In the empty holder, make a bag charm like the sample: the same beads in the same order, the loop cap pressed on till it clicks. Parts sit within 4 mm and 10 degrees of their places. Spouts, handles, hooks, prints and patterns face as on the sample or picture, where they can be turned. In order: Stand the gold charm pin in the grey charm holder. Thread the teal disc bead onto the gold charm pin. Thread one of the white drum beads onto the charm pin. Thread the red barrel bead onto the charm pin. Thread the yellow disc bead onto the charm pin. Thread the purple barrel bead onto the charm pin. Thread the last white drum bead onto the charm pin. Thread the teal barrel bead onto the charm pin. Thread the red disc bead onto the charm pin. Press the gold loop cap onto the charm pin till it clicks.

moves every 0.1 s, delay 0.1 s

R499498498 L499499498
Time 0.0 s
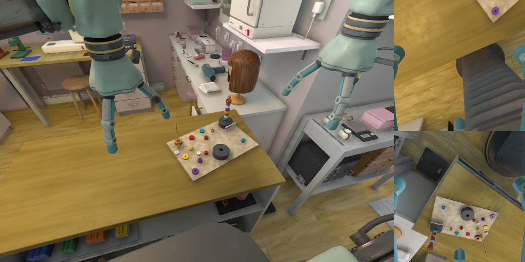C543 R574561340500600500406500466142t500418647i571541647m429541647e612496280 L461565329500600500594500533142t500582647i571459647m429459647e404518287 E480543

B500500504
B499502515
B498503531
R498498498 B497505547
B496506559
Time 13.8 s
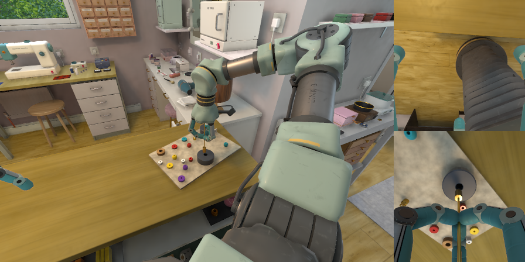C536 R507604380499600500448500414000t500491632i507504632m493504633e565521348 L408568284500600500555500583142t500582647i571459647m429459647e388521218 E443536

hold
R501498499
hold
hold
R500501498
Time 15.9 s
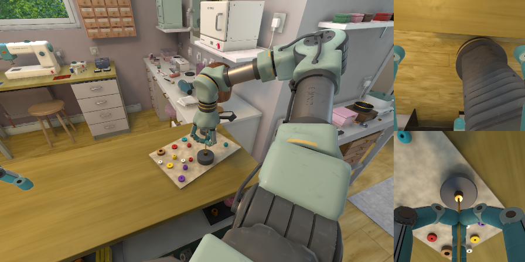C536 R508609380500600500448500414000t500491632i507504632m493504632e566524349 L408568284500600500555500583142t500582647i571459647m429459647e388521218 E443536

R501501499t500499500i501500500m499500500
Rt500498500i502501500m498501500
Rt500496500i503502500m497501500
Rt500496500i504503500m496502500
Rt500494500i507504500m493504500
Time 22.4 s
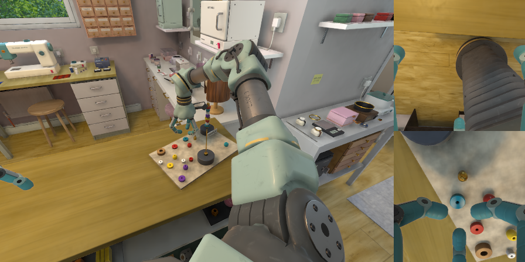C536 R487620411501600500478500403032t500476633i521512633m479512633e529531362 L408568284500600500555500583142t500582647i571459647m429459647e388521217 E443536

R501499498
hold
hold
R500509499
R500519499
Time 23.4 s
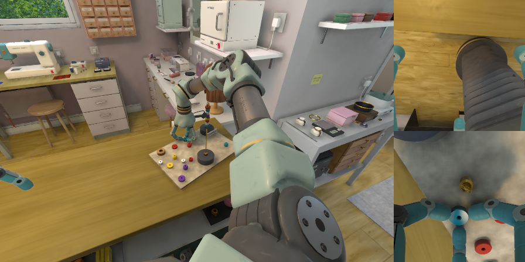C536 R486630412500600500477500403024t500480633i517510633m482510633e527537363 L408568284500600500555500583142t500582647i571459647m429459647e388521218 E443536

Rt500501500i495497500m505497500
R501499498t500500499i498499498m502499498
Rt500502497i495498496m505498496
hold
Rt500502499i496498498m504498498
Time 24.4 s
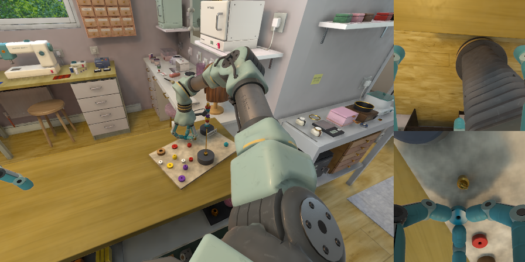C536 R487625410500600500478500402020t500481632i515509632m485509632e528535363 L408568284500600500555500583142t500582647i571459647m429459647e388521217 E443536

R521445469500493500500m506496496e541469485
R523446466500492499500e541471483
R525448463500492499500e541472480
R526450462499493499500e540474478
R527451461499494499500
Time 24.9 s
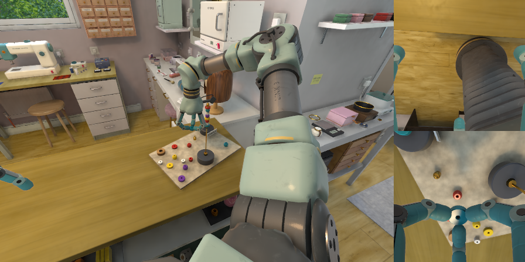C536 R495604399499600501488501401020t500481632i515508632m485508632e546522357 L408568284500600500555500583142t500582647i571459647m429459647e388521218 E443536

R528454460499496499500
R529459458
R526471462
R520486471
R513498481
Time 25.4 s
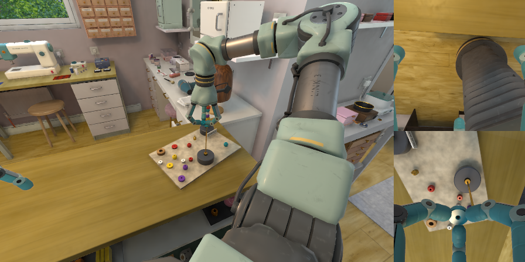C536 R506589383500600500492500400020t500481632i515508632m485508632e562513346 L408568284500600500555500583142t500582647i571459647m429459647e388521218 E443536

hold
hold
hold
hold
hold
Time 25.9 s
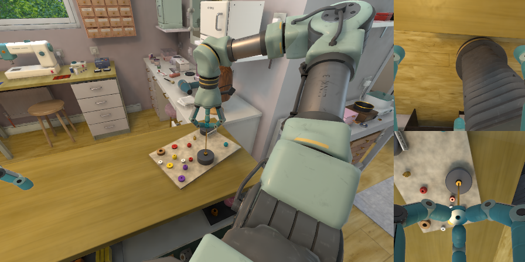C536 R508589380500600500492500400020t500481632i515508632m485508632e566512343 L408568284500600500555500583142t500582647i571459647m429459647e388521218 E443536

R501501498
R501505498
R501508498
R500510498
R500517498
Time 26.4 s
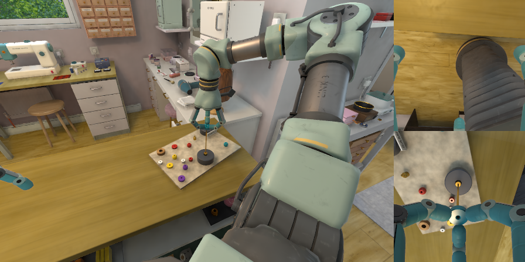C536 R508591380500600500492500400020t500481632i515508632m485508632e566513343 L408568284500600500555500583142t500582647i571459647m429459647e388521218 E443536

R500526498t500505497i495495497m505496497
R501539499
R501547499
R501546499
R500538498t500504497i496496497m504497497
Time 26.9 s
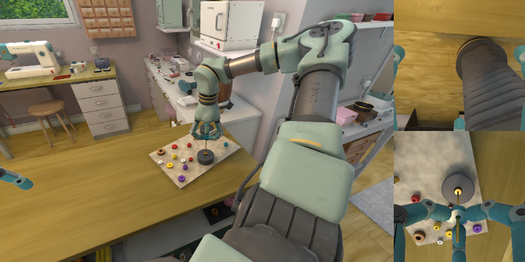C536 R508605380500600500492500400020t500481632i515508633m485508632e566520347 L408568284500600500555500583142t500582647i571459647m429459647e388521218 E443536

R500523498t500501499i499499499m501499499
R501511498t500499500i501500500m499500500
R501503498t500498500i502501500m498501500
Rt500496500i503502500m497502500
Ri505503500m495503500
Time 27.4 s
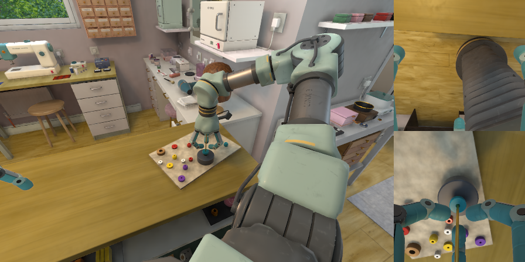C536 R508613380500600500492500400023t500479632i516509633m484509632e566526350 L408568284500600500555500583142t500582647i571459647m429459647e388521218 E443536

Ri504503500m496503500
hold
hold
R501486499501499500500
R501472499501498500500
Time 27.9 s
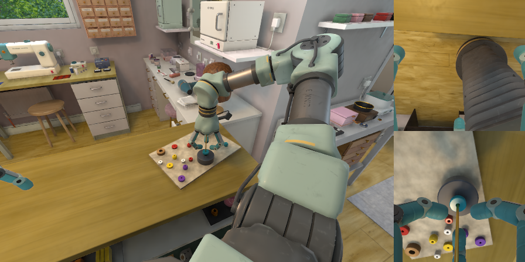C536 R508614380500600500492500400032t500476632i521512633m479512632e566526350 L408568284500600500555500583142t500582647i571459647m429459647e388521218 E443536

R501453499
R500442498500497500500
R495443497
R490455496500497500500t500504500i496498500m503498500
R479483494t500503500i498499499m502499499
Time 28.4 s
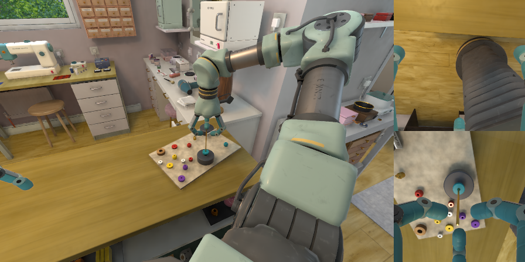C536 R507595380500600500496500400032t500476632i521512633m479512632e566516345 L408568284500600500555500583142t500582647i571459647m429459647e388521218 E443536

R469510493500497500500t500504498i495497497m505497497
R463534493499497500500t500499500i499500500m501500500
R461547493500497501500t500501499i497499499m502499499
R463555492500497501500t500501502i500500502m500500502
R467556492500497501500t500501500i499499500m501499500
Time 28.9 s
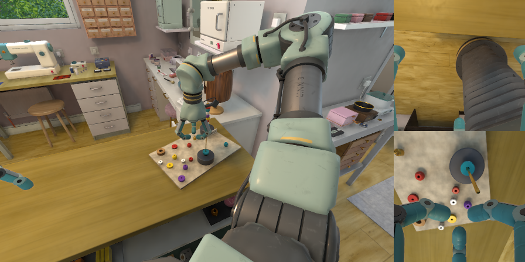C536 R495603378501600500500500400024t500480631i516510631m483510631e556517350 L408568285500600500555500583142t500582647i571459647m429459647e388521218 E443536

R475550493500497501500t500501501i501500501m500500501
R483540495
R491525496m500500501
R496511498501499501500
hold
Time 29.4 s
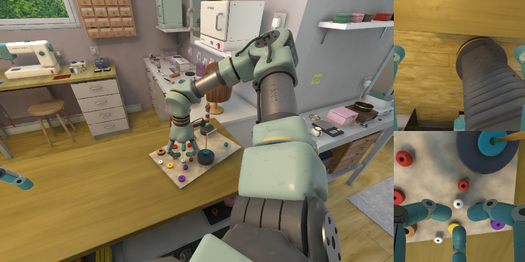C536 R486621376500600500503500400023t500481633i517510632m483510632e544525358 L408568284500600500555500583142t500582647i571459647m429459647e388521218 E443536

hold
R501498498500500500500
hold
R501504498
R501513499
R501521499
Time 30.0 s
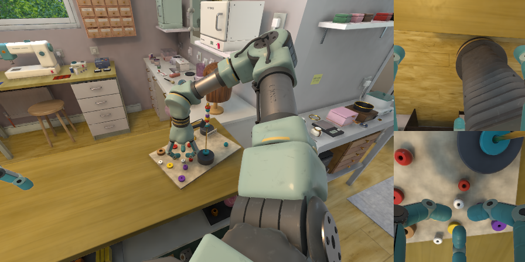C536 R486621376500600500503500400023t500481633i517510632m483510633e544525358 L408568284500600500555500583142t500582647i571459647m429459647e388521218 E443536

R501523498
R500518498t500505500i496498500m505498500
R500510498
R500504499t500505500i496498500m505497500
Rt500504500i496498500m504497500
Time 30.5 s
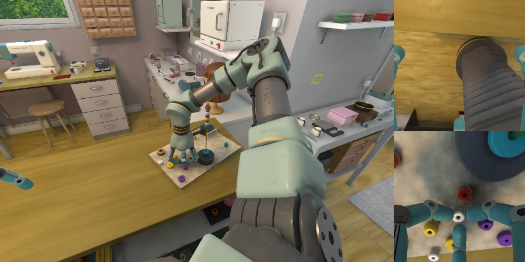C536 R486629376500600500503500400016t500485633i515508632m486508633e541529360 L408568284500600500555500583142t500582647i571459647m429459647e388521218 E443536

R501499499t500499500i496498500m500499500
Ri498499500
Rt500502498i498499498m503497497
Rt500504498i497498497m506497496
R501497499e500503501
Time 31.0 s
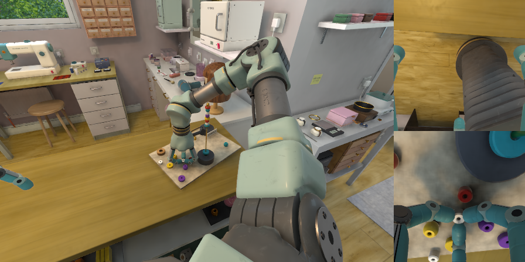C536 R486630376500600500503500400012t500485632i512507633m487507633e541529360 L408568284500600500555500583142t500582647i571459647m429459647e388521218 E443536

R502487498
R503475499t500504498i496498497
R508457500
R514444501
R520436501
